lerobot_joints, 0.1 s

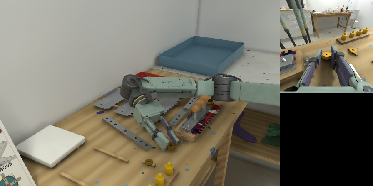R joints 15 74 -79 80 -39 107 -89, 546 296 848, -91 20 -38, 21 98 0, 28. Torso joints 577. Base. Camera 67 890 1366, 65 -63 -43, -70 -71 0
{"j1.pos": 14.5, "j2.pos": 73.9, "j3.pos": -78.7, "j4.pos": 79.5, "j5.pos": -38.8, "j6.pos": 107.2, "j7.pos": -88.7, "grip.pos": 23, "t1.pos": 577.3, "forward.pos": 0.0, "left.pos": 0.0, "turn_left.pos": 0.0}

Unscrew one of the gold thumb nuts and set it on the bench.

{"j1.pos": 14.5, "j2.pos": 74.0, "j3.pos": -78.7, "j4.pos": 79.5, "j5.pos": -38.7, "j6.pos": 107.2, "j7.pos": -88.6, "grip.pos": 32, "t1.pos": 577.3, "forward.pos": -0.2, "left.pos": 0.0, "turn_left.pos": 0.0}
